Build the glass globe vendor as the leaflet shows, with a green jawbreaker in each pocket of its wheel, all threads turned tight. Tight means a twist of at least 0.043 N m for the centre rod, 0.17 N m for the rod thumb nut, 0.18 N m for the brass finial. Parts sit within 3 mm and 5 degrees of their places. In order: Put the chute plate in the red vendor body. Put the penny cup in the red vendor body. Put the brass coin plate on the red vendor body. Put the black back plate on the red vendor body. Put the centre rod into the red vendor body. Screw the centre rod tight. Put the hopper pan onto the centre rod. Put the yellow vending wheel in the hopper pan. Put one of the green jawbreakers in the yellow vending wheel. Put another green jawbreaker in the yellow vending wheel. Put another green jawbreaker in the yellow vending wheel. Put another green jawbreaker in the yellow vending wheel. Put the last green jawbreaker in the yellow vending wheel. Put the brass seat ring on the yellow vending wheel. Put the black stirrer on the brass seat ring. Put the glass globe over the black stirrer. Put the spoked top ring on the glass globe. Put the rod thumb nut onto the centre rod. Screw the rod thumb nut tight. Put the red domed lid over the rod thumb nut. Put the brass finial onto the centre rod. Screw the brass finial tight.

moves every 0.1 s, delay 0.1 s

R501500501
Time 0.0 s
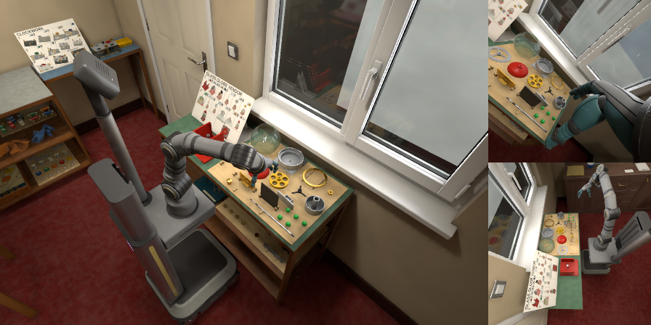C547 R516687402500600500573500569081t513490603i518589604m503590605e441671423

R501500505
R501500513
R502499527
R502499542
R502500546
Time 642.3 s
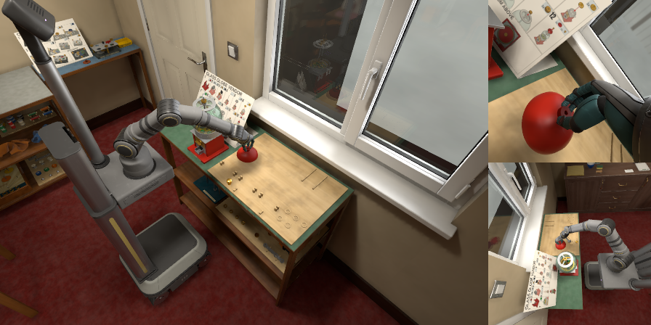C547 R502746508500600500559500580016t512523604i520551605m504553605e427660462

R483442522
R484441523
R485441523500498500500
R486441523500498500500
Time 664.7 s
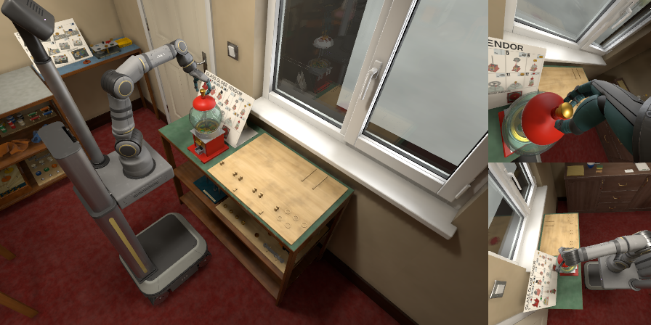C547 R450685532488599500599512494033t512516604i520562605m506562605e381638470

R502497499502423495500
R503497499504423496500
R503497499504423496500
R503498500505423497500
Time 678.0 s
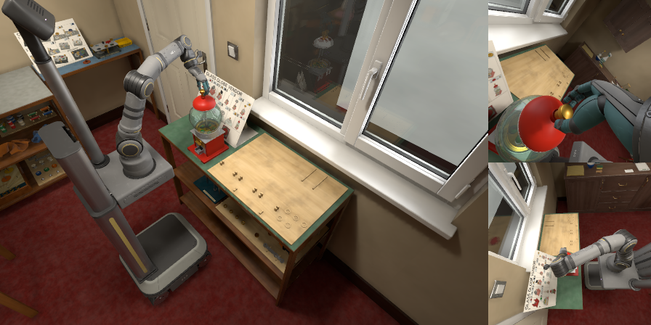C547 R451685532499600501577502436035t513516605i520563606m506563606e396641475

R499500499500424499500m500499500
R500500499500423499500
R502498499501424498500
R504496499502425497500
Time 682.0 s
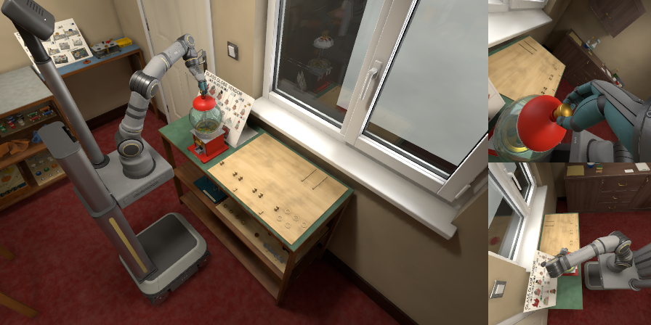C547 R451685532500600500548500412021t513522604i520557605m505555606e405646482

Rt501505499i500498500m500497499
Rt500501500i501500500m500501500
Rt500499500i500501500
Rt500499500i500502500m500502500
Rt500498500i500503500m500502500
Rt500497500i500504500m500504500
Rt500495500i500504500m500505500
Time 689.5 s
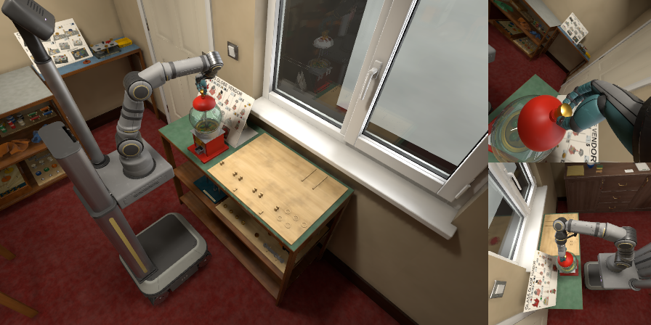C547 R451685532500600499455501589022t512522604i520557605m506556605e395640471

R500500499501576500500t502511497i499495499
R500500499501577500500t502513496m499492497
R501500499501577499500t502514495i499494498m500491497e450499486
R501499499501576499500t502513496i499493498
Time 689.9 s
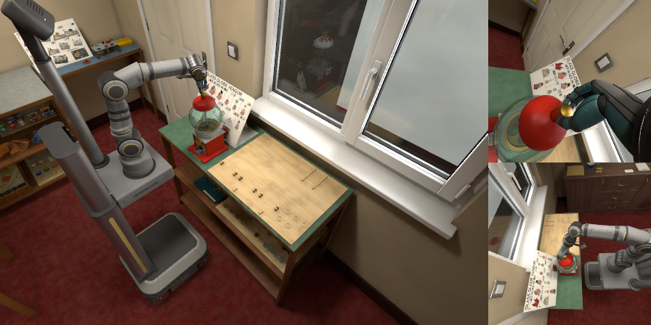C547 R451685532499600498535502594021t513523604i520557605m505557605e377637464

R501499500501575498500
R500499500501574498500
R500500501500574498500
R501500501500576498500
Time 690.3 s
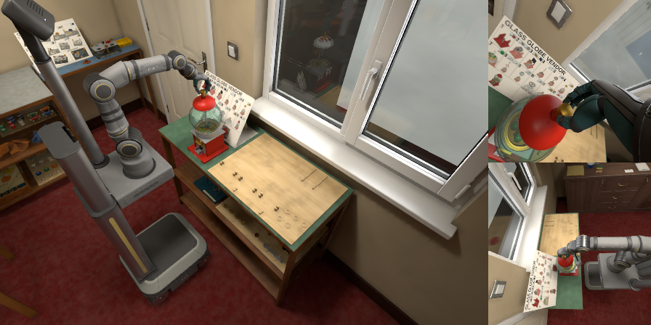C547 R451685532498600499592502538021t514524604i520557605m506557605e371638467

R501499500500578498500
R502499500500579498500
R502499500500579498500
R502499500499577498500
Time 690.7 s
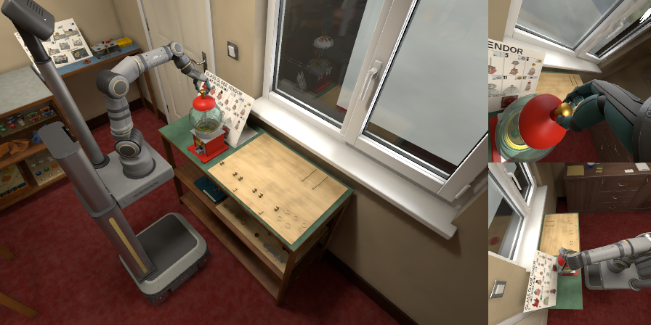C547 R451685532498600501590502457021t514523604i520557605m506556605e391640473

R501500500498560498500
R501500500
R501500499498517499500
R501500499
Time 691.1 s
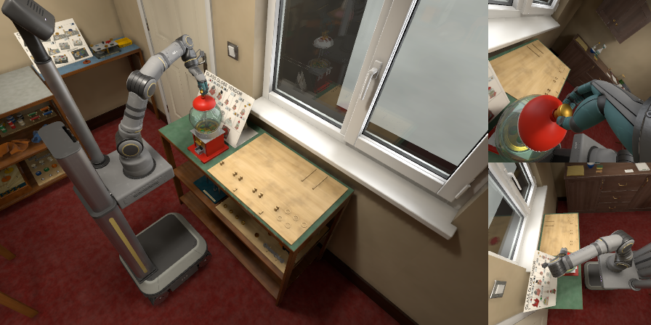C547 R451685532500600501550501414021t513523604i520556605m506556605e404646481

Rt501511497i500496499m499494498
Rt500510498
Rt500509498i500497499m500495498
Rt500504500i499499500m500498500
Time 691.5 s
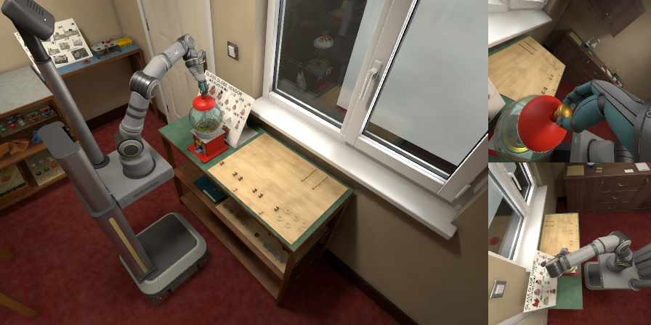C547 R451685532500600500547500412024t513520605i520557605m506557606e405646482

Rt501500500i499500500m501500500
Rt501499500i500501500m500501500
Rt500499500i500502500m500502500
Rt500498500i500503500m500503500
Rt500496500i500505500m500505500
Ri500503500
Rm500503500
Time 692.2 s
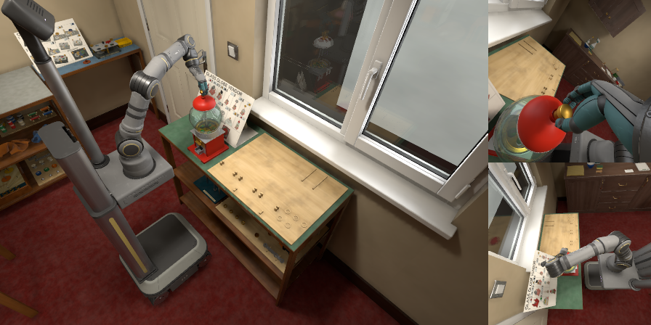C547 R451685532500600500547500412032t513517605i520561605m505561606e405646482

Ri500501500
R500499500500499500500
R501499500500481500500
R501499500501458501500
R500499499500438500500
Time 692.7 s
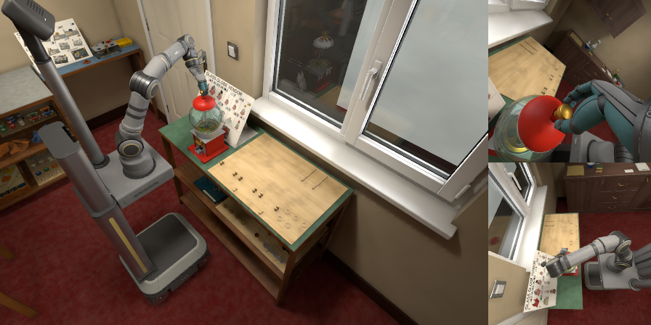C547 R451685532500600501561501421034t513516605i520562605m505562606e402644479

R499499498500428500500
R499500498499424499500
R500500499500423499500
R502499499501424498500
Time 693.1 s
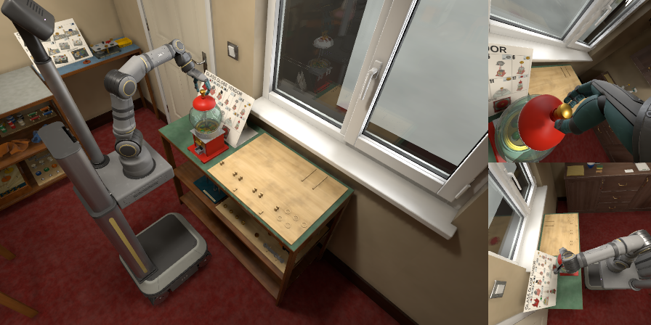C547 R450685532497600500598502479034t513516605i520562605m505562606e378638470

R503497499502425498500
R504496499503426498500
R504496499503427498500
R504497500503426499500
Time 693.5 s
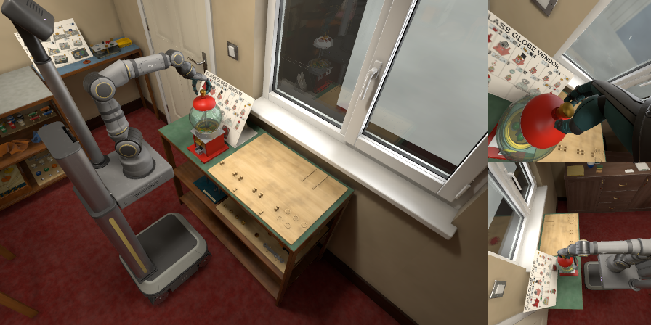C547 R450686531498600498582503558034t513516605i520562605m505562606e372638465

R504498500502424499500
R503498501502423500500
R503499502502422500500t500501500m500499500
R502499502502421501500t500506500i500496500m500494500
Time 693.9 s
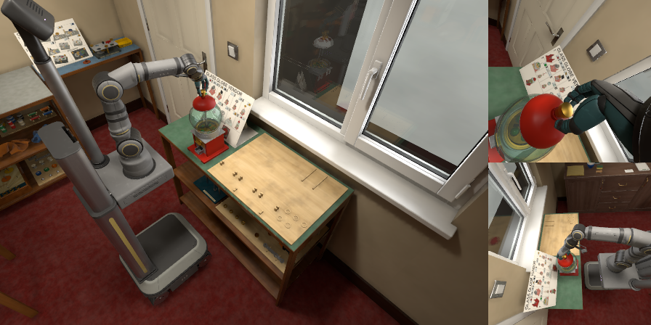C547 R451685531500600497514503599034t513516605i520562605m505562606e385638467

R501500501502421501500
R501500500502436502500t500505500i500496500m500494500
R501500500501459502500t500505500i500496500m500499499
R501500499t500499500i500496500
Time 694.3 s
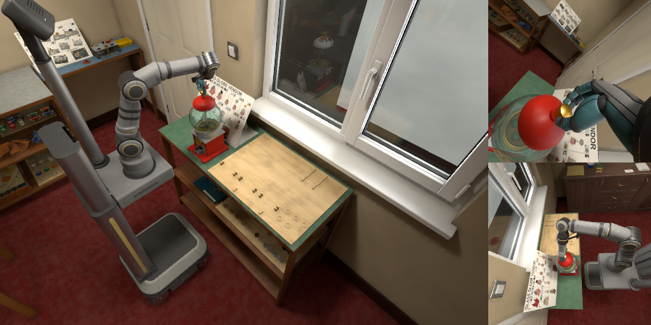C547 R451685532501600500436501577023t513522605i520558605m505557606e403643475

R500500499500493501500t500503499i500499500m500497499
R500500499500513500500t500508498i499497499m500494499
R500500499500537500500t501512497i499496499m500492498
R500499499500558500500t501510498m500494498
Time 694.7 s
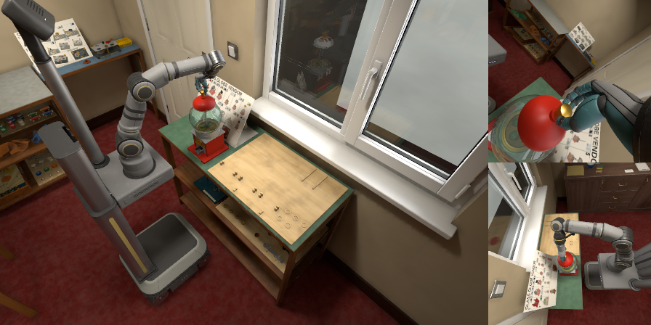C547 R451685532500600499437501578022t513523604i520557605m505557605e401643474

R500499499500571500500i499496499m500493498
R500500499501576500500t501511497i499495499
R500500499501577500500t502513496m499492497
R500500499501577500500t502515495i499494498e446498484
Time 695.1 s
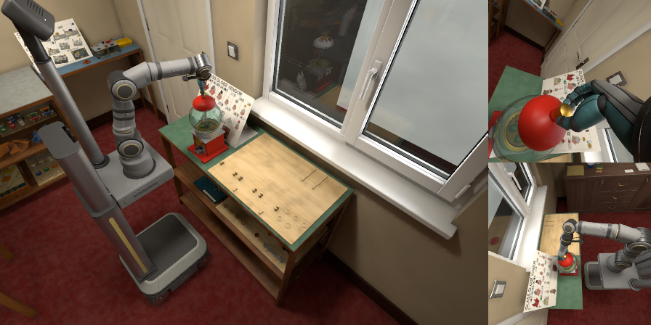C547 R451685532500600498507502600021t512523604i520557605m506556605e383638466

R500499499501576499500t502514496m500491497
R500499500501575499500m500491497
R500499500501574498500i499493498
R501500501500574498500
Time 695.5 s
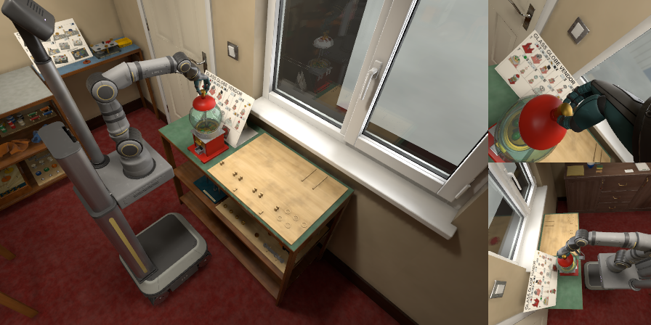C547 R451685531498600499578503563021t513524604i520558605m505557605e371638465

R501500501500576498500
R501500501500577498500
R502499500500578497500
R502498500500579497500t501507498i500496499m500495498
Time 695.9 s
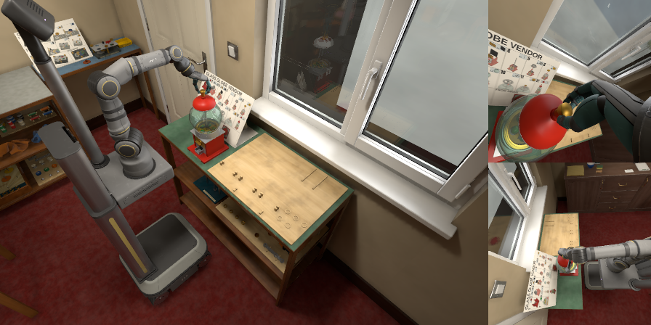C547 R450685532497600500599503486020t513524604i520558605m505556605e382638470

R502499500500579497500t500501500i500499500m500499500
R502500500499569498500t500499500i500501500m500501500
R501500500498546498500t500499500i500502500m500502500
R501501500497524499500t501499500i500503500m500502500
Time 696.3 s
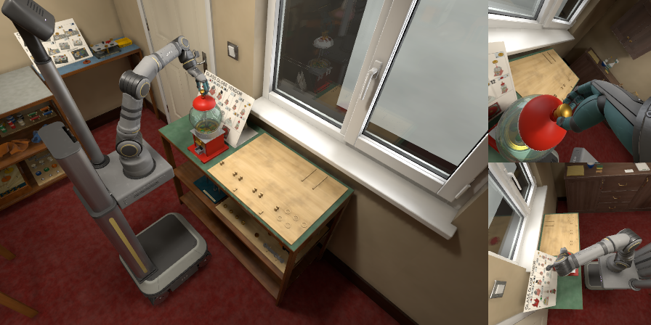C547 R451685532499600502559502419024t512521604i520558605m505558606e404645480

Rt501499500i500504500m500503500
R501500499499493500500t501497500m500503500
R501500499500468501500i499500500
R500499499501446501500i500499500
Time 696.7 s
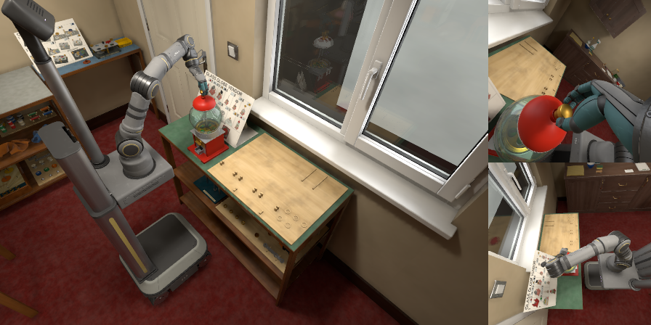C547 R451685532500600500552500415030t513519604i520562605m505561605e403645480

R499499498500432500500t500498500i500499500m500501500
R499500499500426500500t500498500i500501501m500501500
R499500499499423499500
R501499499500423498500i500501500
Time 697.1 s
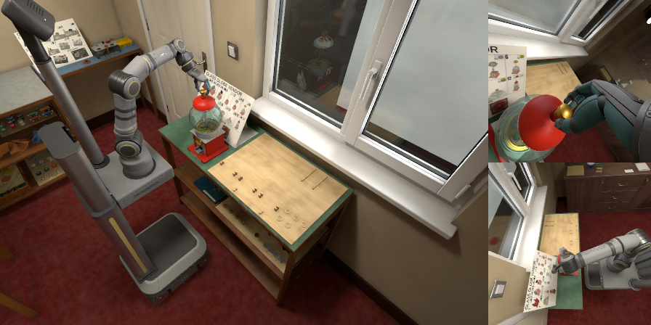C547 R450685532497600500595503470032t513517604i520562605m505562606e380638470

R503497499502424497500
R504495499503426498500
R504495499503427498500
R504497499503426499500
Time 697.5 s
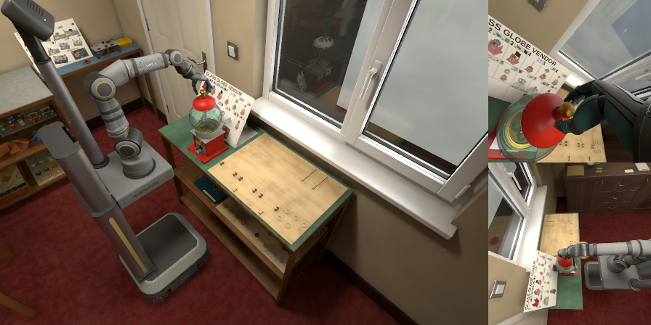C547 R450686532498600498586503551033t513517604i520562605m505562606e371638465

R504498500503425499500
R504499501502423499500
R503499502502422500500
R502499502502421500500t500504500i500497500m500496500
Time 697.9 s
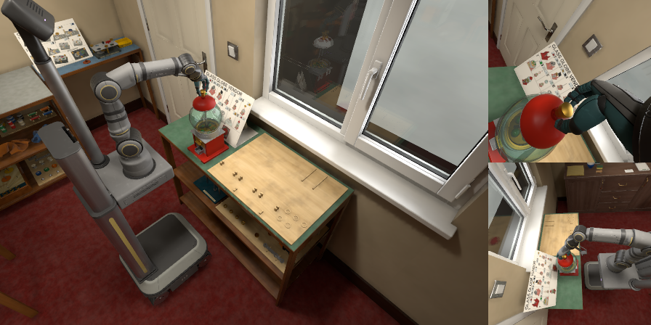C547 R451685531500600497512503599033t513517604i520562605m505562606e383638467

R502499502502421501500t500505500i500496500m500495500
R501500501502428501500t500505500i500496500m500494500
R501500500501450502500t500504500i500496500m500494500
R501500499501472502500t500504500i500496500m500499499
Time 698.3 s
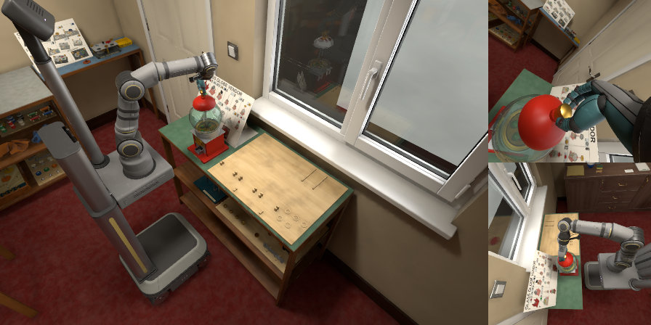C547 R451685532501600499444501583024t513521604i520559605m505557606e402643474

R500500499t500501500i500499500m500499499
R500500499500503500500t500507498i500498499m500496498
R500500499500527500500t501512497i499495499m500493498
R500500499500550500500t501514496i499494498m500492497
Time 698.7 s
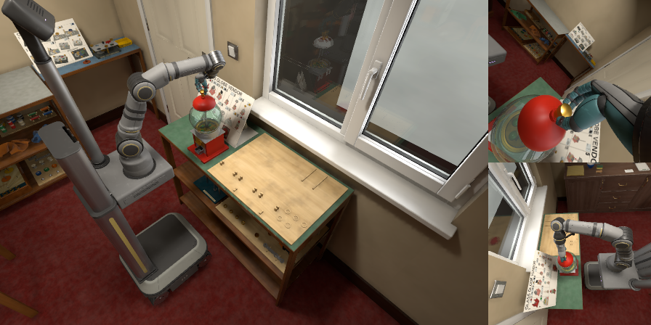C547 R451685532500600500435500576022t513522604i520558605m505557605e402643474

R500500499500567500500t501514496i499493498
R500500499500574500500m500492497
R500499499501577500500m500492498
R500499499501577500500t502514496i499494499
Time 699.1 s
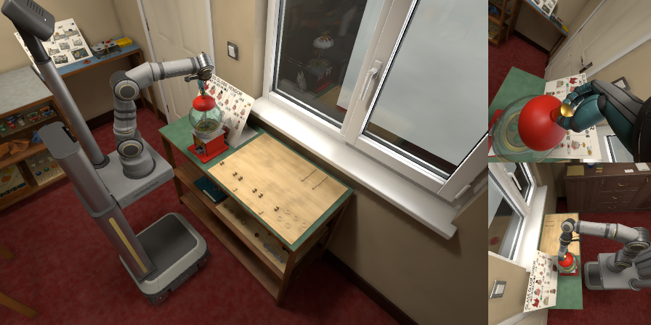C547 R451685532500600498498502600021t512523604i520557605m505556605e384638467

R500499499501576499500e451499489
R500500500501575499500
R500500500501574498500
R500500501501574498500
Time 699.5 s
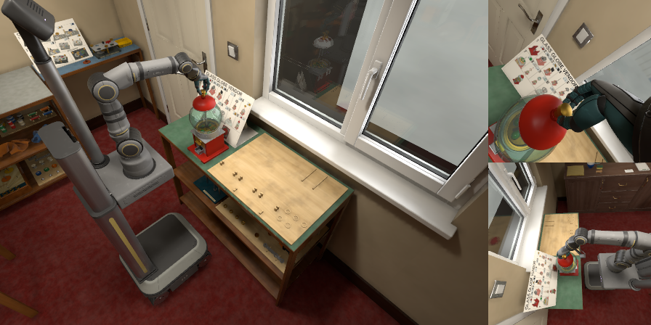C547 R451685531498600499573503569021t513524604i520558605m506557605e371638465

R501500501500575498500
R501500501500577498500
R502500501500578498500
R502499500500579497500
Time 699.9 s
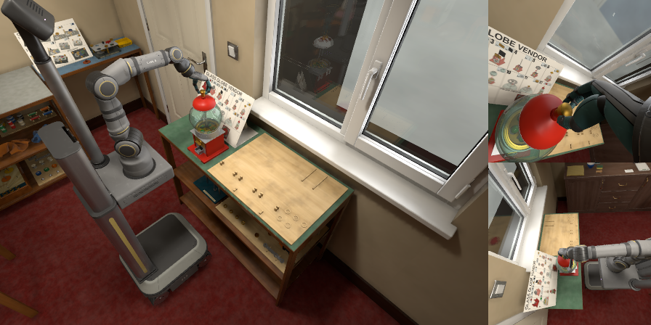C547 R450685532497600499600503495021t513524604i520558605m506557605e379638470

R503499500500579497500
R502500500499575498500
R502500499498556498500t505513496i499493498
hold
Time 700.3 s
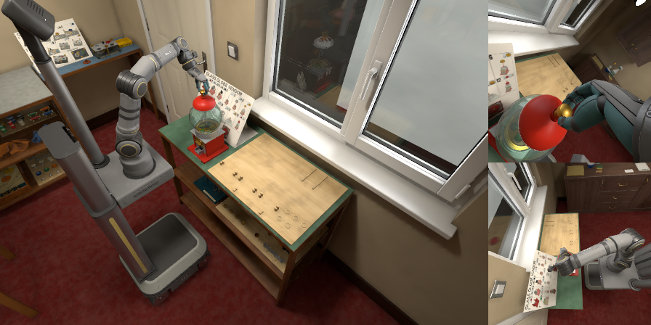C547 R451685532499600502564502423020t509523604i520556605m506557606e403644479

R501500499
R501500499499506500500t509514496i499495499m499491497
hold
Rt510515496m499492497
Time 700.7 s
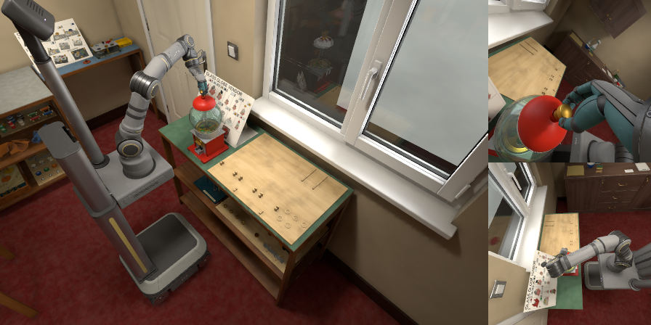C547 R451685532500600500548500412020t509523604i521555605m505556605e406646482

hold
Rt508511497i499496499m500494498
Rt502504499i499499499m500498499
Rt500499500i500501500m500501500
R501500500t500499500m500502500
